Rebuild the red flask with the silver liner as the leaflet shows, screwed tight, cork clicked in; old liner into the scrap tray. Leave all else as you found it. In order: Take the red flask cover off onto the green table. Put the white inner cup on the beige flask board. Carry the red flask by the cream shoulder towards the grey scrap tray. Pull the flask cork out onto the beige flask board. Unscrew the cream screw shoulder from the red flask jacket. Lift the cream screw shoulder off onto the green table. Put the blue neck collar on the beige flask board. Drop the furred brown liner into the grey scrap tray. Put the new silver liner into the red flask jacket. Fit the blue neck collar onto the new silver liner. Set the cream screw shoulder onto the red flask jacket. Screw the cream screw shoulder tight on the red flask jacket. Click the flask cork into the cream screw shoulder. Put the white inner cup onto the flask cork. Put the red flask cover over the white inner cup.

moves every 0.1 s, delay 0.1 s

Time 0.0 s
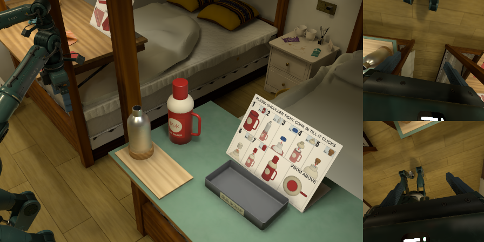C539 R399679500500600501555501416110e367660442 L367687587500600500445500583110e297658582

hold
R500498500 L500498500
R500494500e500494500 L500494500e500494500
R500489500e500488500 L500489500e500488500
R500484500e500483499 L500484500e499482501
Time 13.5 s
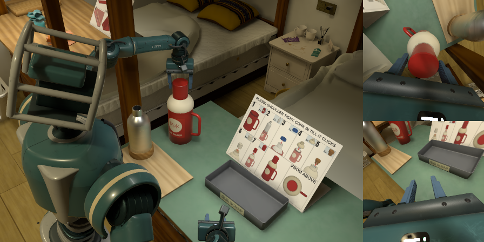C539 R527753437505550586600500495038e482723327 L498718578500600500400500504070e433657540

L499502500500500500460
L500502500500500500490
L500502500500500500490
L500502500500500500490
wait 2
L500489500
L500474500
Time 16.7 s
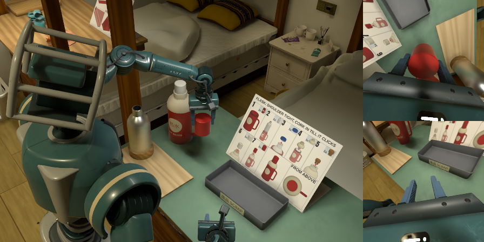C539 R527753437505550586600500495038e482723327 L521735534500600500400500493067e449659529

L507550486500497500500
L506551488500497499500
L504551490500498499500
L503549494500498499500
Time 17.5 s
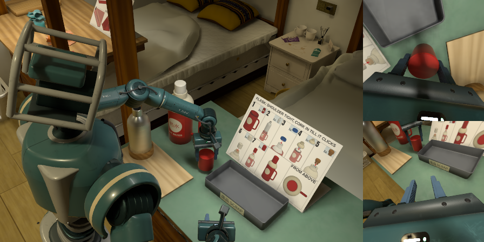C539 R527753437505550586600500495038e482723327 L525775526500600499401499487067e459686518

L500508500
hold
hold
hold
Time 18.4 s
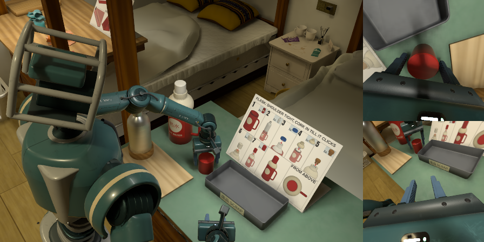C539 R527753437505550586600500495038e482723327 L525779526500600500401500486082e459690516

L501479500
L500465503500501500488
L497456506
L494452511500501500500
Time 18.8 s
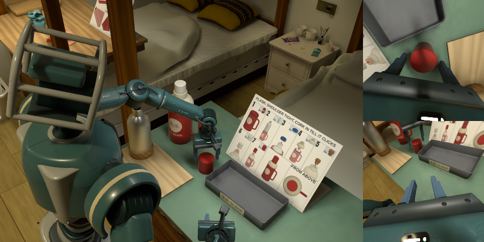C539 R527753437505550586600500495038e482723327 L525771526500600500401500487076e458683519

L492451515500502500500
L490452519
L489453522499502500500
L488455524
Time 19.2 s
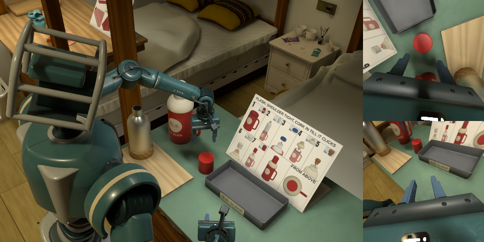C539 R527753437505550586600500495038e482723327 L522751532500600501401500489070e452669528

L487456525500502501500
L486458526
L485459528500502500500
L484461531500502500500
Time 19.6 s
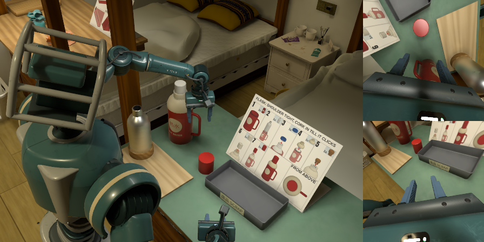C539 R527753437505550586600500495038e482723327 L516732542500600500400500491070e444659533

L483463533
L482466535500501501500
L481469537500502501500
L480474539500502500500
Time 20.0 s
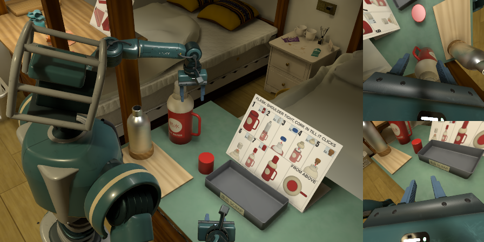C539 R527753437505550586600500495038e482723327 L509716556500600500400500494070e437653537

L479480542501502500500
L480487539
L484495531
L490499520500501500500
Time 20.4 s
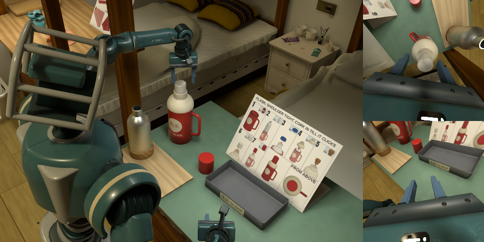C539 R527753437505550586600500495038e482723327 L500707573500600500400500496070e433652539

L495500509
L499500502
hold
hold
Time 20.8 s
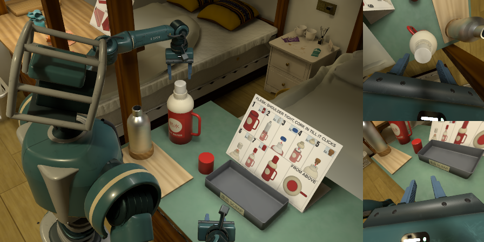C539 R527753437505550586600500495038e482723327 L497706578500600500400500497070e433653539

hold
L500514500
L500527500e500507503
L500532500500499501500
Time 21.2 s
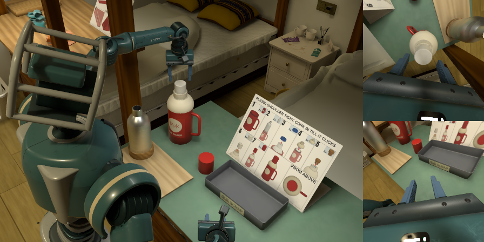C539 R527753437505550586600500495038e482723327 L497710578500600500400500497070e433654540

L501526500500499500460
L500518499500500500460
L499509500500500500460
L500503500500500500460
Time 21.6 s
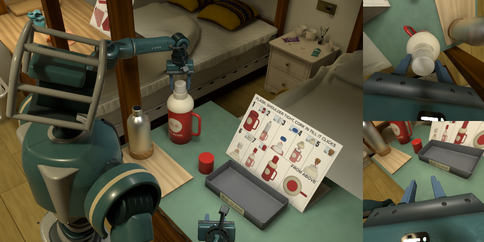C539 R527753437505550586600500495038e482723327 L497720578500600500400500497055e433658541

L500501500500500500460
L500501500500500500490
L500500500500500500490
L500500500500500500490
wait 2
L500489500
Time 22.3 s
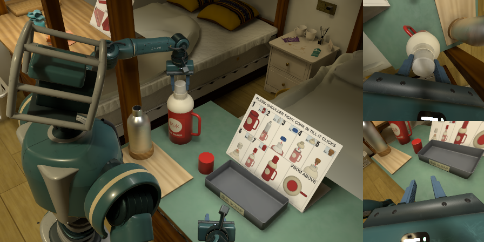C539 R527753437505550586600500495038e482723327 L497720578500600500400500497050e433658541

L500478500
L501473500
L500478500
L500487500
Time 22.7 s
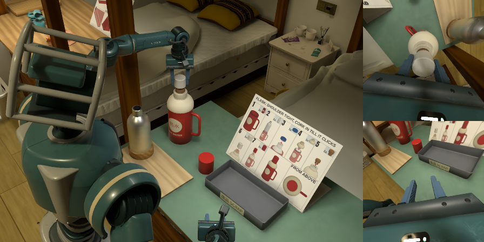C539 R527753437505550586600500495038e482723327 L498712578500600500400500497050e433655540

hold
hold
hold
L499493491
L498488480500501500500
